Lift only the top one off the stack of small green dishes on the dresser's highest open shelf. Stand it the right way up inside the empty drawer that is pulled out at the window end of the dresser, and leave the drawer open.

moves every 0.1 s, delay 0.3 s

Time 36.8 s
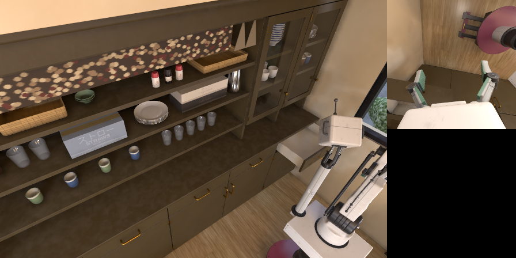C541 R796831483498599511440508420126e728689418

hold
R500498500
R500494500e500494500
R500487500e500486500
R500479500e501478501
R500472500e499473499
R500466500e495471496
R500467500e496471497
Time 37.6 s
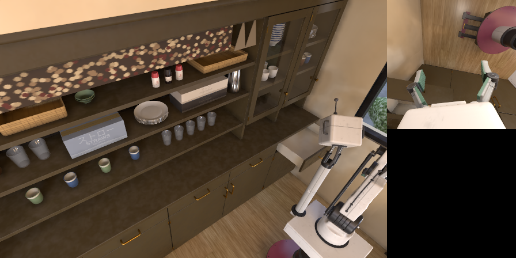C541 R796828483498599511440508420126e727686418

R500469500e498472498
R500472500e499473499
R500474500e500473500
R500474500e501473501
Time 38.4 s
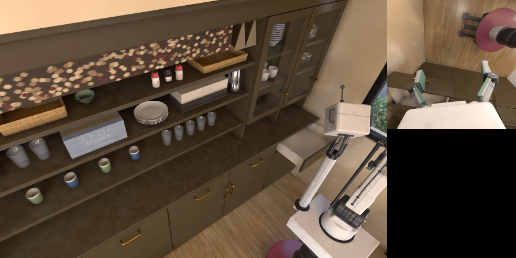C541 R796809483498599511440508420126e726668417

R500472500e500473500
R500473500e500473500
R500474500e501473501
R500478500e504473504
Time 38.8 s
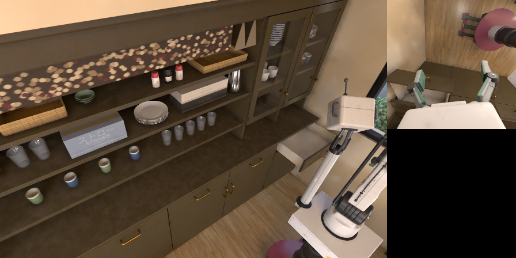C541 R796800483498599511440508420126e726659417

R500484500e505478505
R500491500
hold
hold
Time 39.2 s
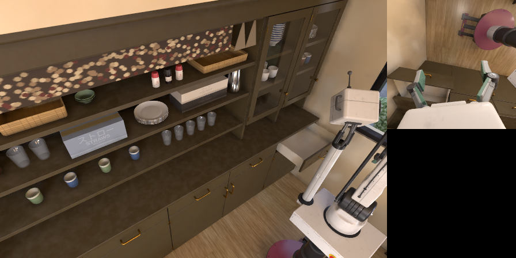C541 R796792483498599511440508420126e727650417

hold
R497487507500496498500
R495474516501491496500
R492457525502485493500
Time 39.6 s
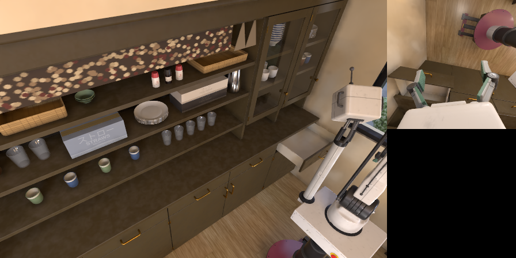C541 R796791483498599511440508420126e728649418

R490447531502482491500
R489440535503479489500
R488437538503478489500
R487436538503478489500
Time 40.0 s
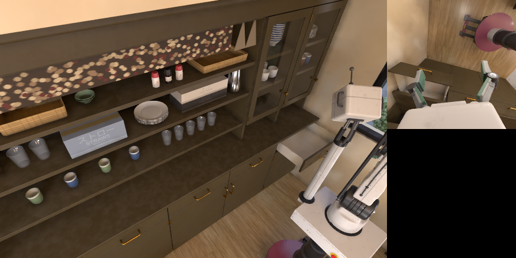C541 R794782488502599512450511414126e720648412

R488436538504478489500
R488436539504478489500
R488436539504478488500
R488436539503478488500
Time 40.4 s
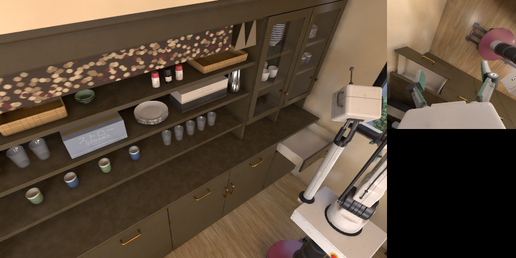C541 R791761500510598515473518405126e711647403

R488436539503478488500
R487436538503478489500
R488436538504477489500
R488436539504477489500
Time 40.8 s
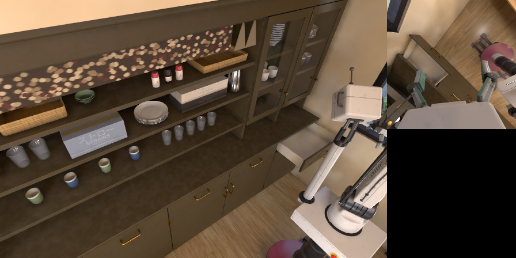C541 R787741513519596522500522402126e707648397

R488436539504477489500
R487436539503478489500
R487436539503478489500
R487436539503478489500
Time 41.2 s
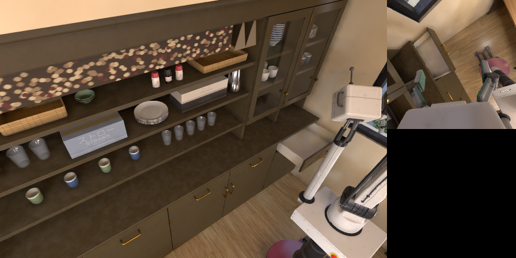C541 R784720525524593530527523407126e708648396

R488436540504478489500
R488436540504478488500
R488436539504477488500
R487436539504477488500
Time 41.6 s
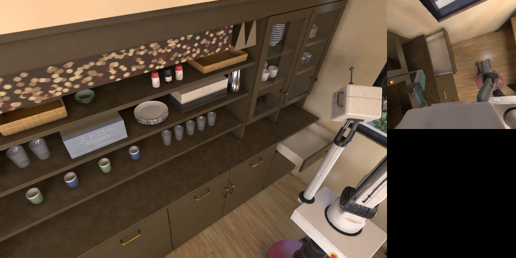C541 R780699538526589538552520417126e710647399

R487436539504477489500
R487436540504478489500
R488436539503478489500
R488437539503479489500
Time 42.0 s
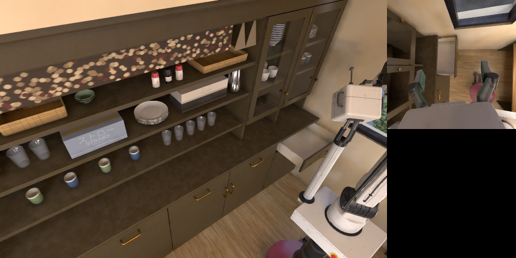C541 R776678551527584547573514433126e713647406

R488441537503479490500
R490451530503483491500
R493463523503487493500
R496478514503492496500
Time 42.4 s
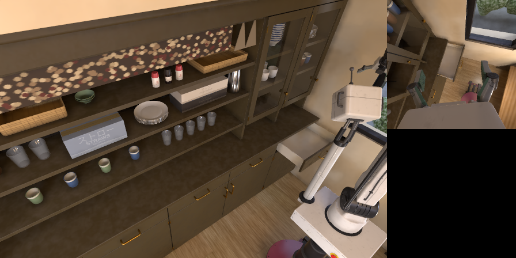C541 R772658563524580555588506453126e717648418

hold
hold
hold
hold
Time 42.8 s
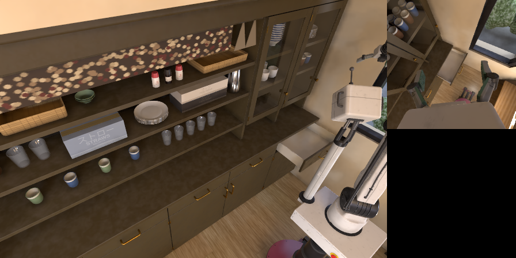C541 R770646570521577560594500466126e719649425

hold
B498500501
B494500503
B489500506
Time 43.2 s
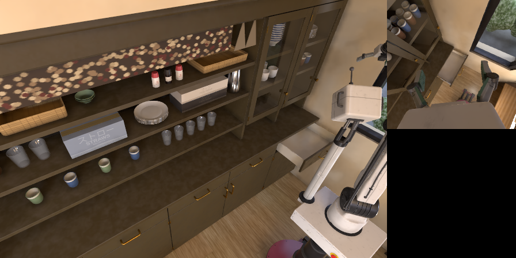C541 R770646571521577561594500467126e719649424

B484500509
B480500512
B476500514
B471501516
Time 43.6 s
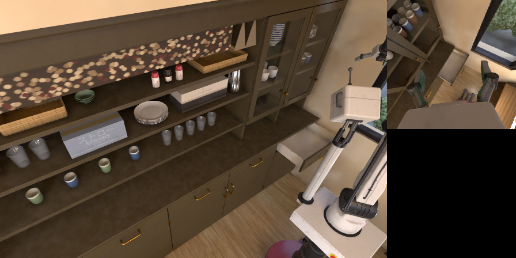C541 R764646570520577561595500468126e716649422

B466502518
B462502521
B458502523
B455503525
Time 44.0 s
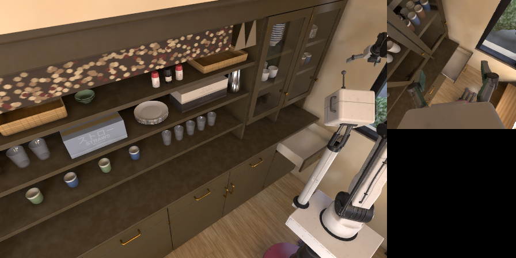C541 R746646566517577562596500473126e704649417

B451505527
B447506529
B443508531
B440510533
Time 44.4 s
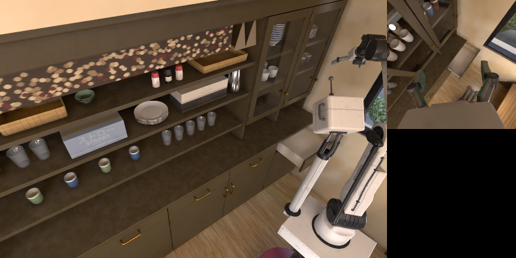C541 R718646559513577563598500480126e687649407

B437511534
B434513535
B432516536
B431518538
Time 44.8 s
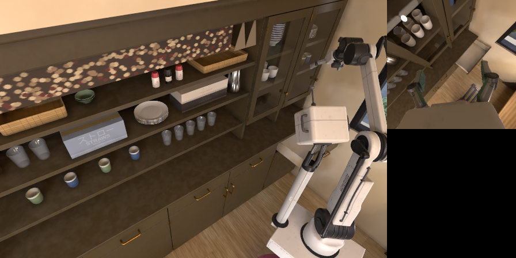C541 R679646548507577564599500489126e663649394

B430520539
B429523539
B428526539
B427528540
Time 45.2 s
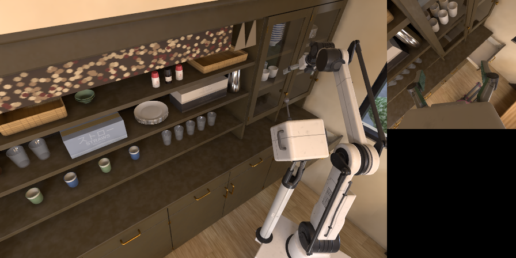C541 R635646533500577564600500500126e635649379

B428530540
B429532540
B431534540
B432536540
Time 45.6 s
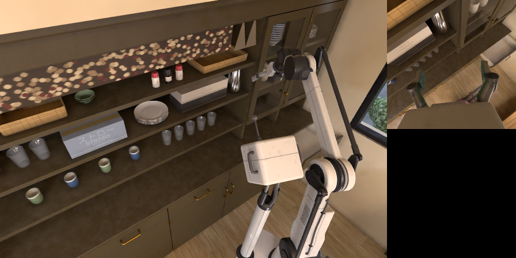C541 R586646515492576564599500512126e605649361

B434537539
B436538538
B439539538
B442540537
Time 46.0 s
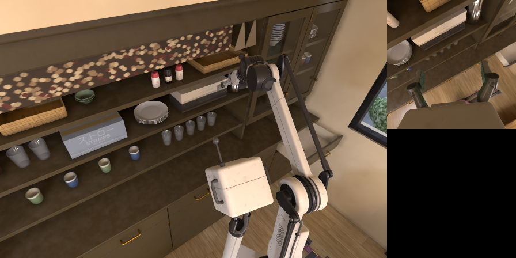C541 R538646494485577563597500523126e575649344

B446540536
B449539534
B452538533
B456538531
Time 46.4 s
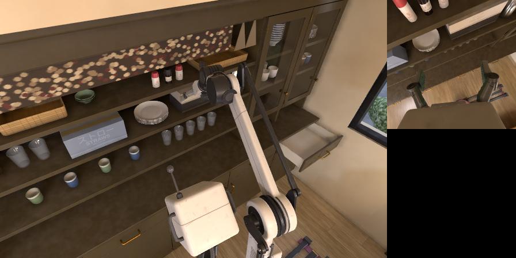C541 R494646473478577561594500534126e547649327

B459537529
B463534527
B466532526
B470530524
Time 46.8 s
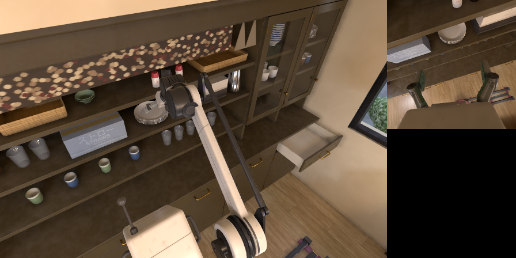C541 R457646453473577558591500542126e524649313

B473529522
B477526519
B480522517
B483519515
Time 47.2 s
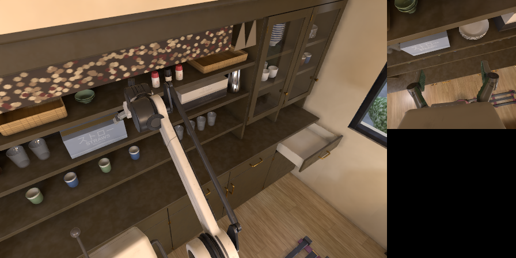C541 R431646437469577556587500548126e506649302

B486516512
B490513509
B493510507
B495506504
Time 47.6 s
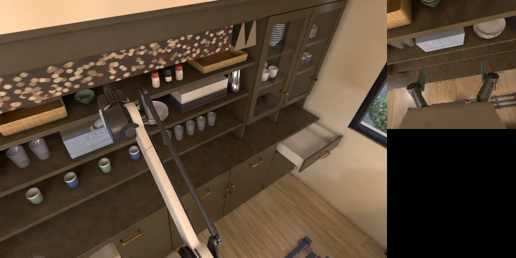C541 R414646427466577555585500552126e496649296

hold
hold
hold
hold
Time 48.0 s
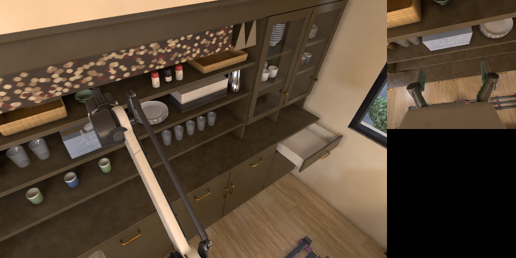C541 R409646424466576554585500553126e493649294

hold
hold
hold
R495500507504500502500
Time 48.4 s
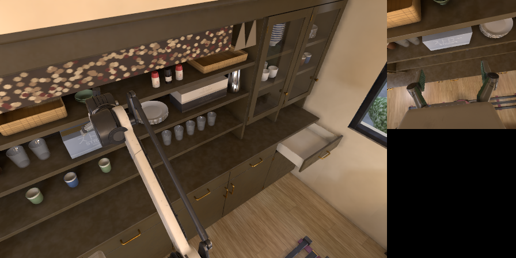C541 R409646424465576554585500553126e493649294

R489499516507500505500
R480499529512500508500
R474499538515500510500
R469499545518500512500
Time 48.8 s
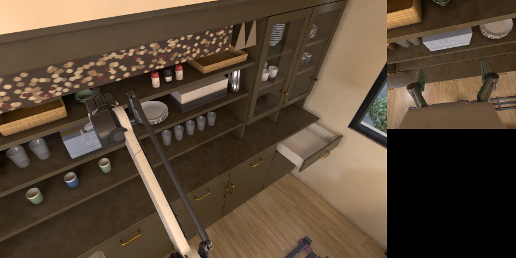C541 R408646426464574557584500553126e493649294

R466499550519500513500
R464499554519500513500
R462500556518500512500
R461502557516500511500
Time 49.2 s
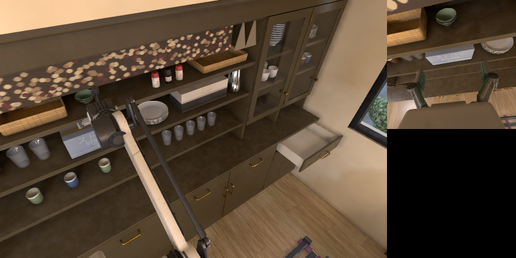C541 R399645440456558569584500554126e491650296

R461504556515500510500
R463506554513500508500
R466508551511500507500
R472508541508500505500
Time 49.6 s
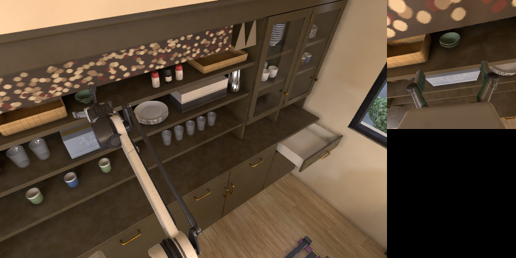C541 R388646458451539578584500554126e485653306

R479507531506500504500
R488504518
hold
R498500503
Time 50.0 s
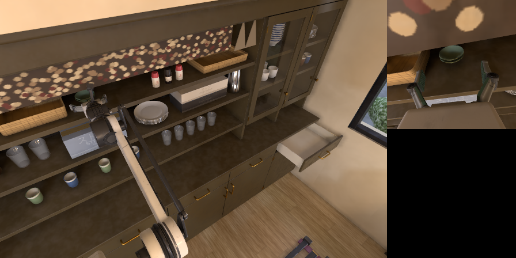C541 R378648473449528581584500554126e477659318

hold
hold
R500500500
hold
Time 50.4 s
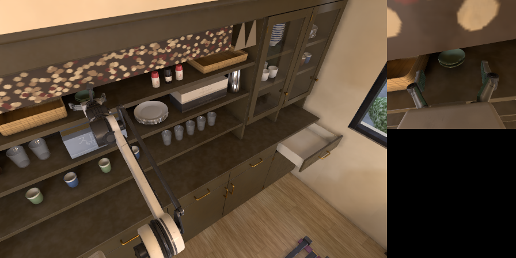C541 R377648475448526582584500554126e476660320

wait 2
R495502509
R489504519
R483505528
R480505532
R481503529
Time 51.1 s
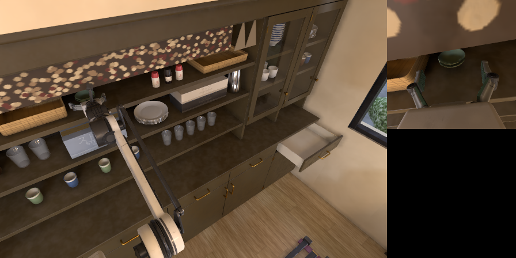C541 R376648476448526582584500554126e474661322

R483502526
R485501522
R489500516
R493500509
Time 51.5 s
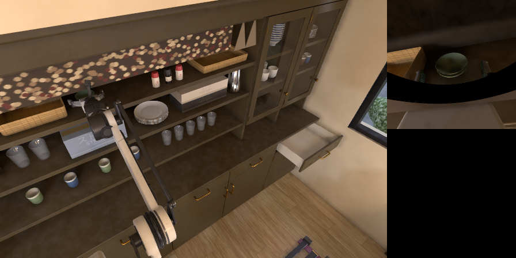C541 R370650486448526581584500554126e467671334

hold
hold
hold
R500500500500500500460
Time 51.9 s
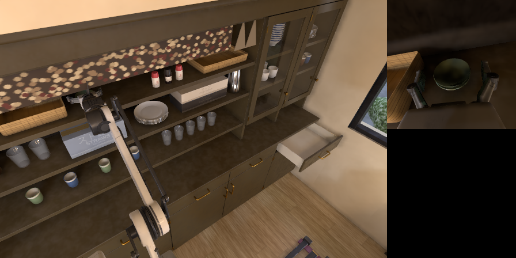C541 R367650492448526581584500554126e463677341

R500500500500500500460
R500500500500500500460
R500500500500500500467
hold
